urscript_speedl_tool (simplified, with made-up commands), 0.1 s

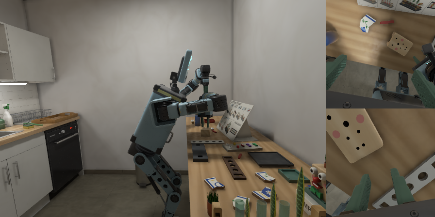R 319 348 1363, 1 100 -1, 77 -1 -64, 35. L 371 97 1540, 0 100 0, -11 0 -99, 110. Base. Camera 451, -1 14 99, 100 5 0

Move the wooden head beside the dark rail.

right: speedl(in_tool([0.122, -0.043, 0.002, 0.00, -0.01, -0.42]), a=5)
right: rq_move(82)
left: speedl(in_tool([0.000, 0.000, 0.000, 0.00, 0.00, 0.00]), a=5)
left: rq_move(0)
set_base([0.000, 0.000, 0.00])
